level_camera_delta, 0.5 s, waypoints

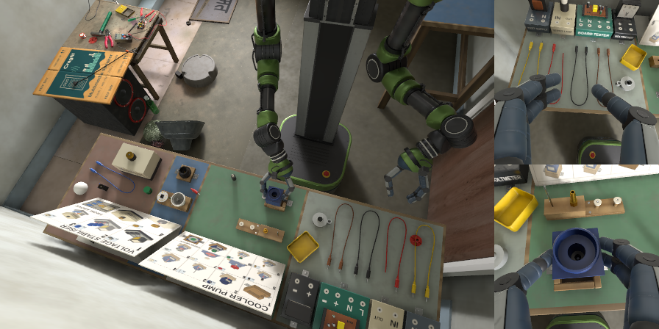R -16 1025 315, -23 72 -65, -95 -1 32, 52, tips 0 -34 145, 12 35 147, -12 35 147. L 378 883 255, -23 70 -67, -95 0 33, 40, tips 0 29 145, 12 -28 146, -12 -28 146. Base. Camera 1912, -11 91 40, 99 12 0

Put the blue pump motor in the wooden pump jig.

R509519505499500500485t500521494i500481496m500481496 L499500500500500500501t500500500i500500500m500500500 B500500500
